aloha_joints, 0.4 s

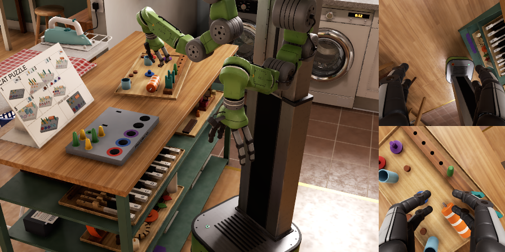R joints 74 -19 55 74 107 139 -49, 106 -581 116, -31 -10 -95, -9 99 -8, 41, tips 18 -29 146, 18 28 147, -18 28 146, -18 -28 147. L joints 18 -33 94 56 74 -164 146, 424 309 226, 0 0 -100, 0 -100 0, 126, tips 18 74 147, 18 -74 147, -18 -74 147, -18 74 147. Torso joints 829. Base. Camera 1209 1157 1016, -51 -68 -53, -81 59 1
[0.316, -0.569, 1.647, 0.983, 1.300, -2.866, 2.554, 1.00, 0.018, 0.074, 0.147, 0.018, -0.074, 0.147, -0.018, -0.074, 0.147, -0.018, 0.074, 0.147, 1.291, -0.333, 0.965, 1.296, 1.860, 2.429, -0.849, 0.33, 0.018, -0.029, 0.146, 0.018, 0.028, 0.147, -0.018, 0.028, 0.146, -0.018, -0.028, 0.147, 0.829, 0.000, 0.000, 0.000]

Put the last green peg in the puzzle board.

[0.316, -0.569, 1.647, 0.984, 1.299, -2.866, 2.554, 1.00, 0.018, 0.074, 0.147, 0.018, -0.074, 0.147, -0.018, -0.074, 0.147, -0.018, 0.074, 0.147, 1.485, -0.336, 1.002, 1.233, 1.807, 2.484, -0.914, 0.33, 0.018, -0.028, 0.146, 0.018, 0.028, 0.147, -0.018, 0.029, 0.147, -0.018, -0.028, 0.146, 0.829, 0.000, 0.000, 0.000]
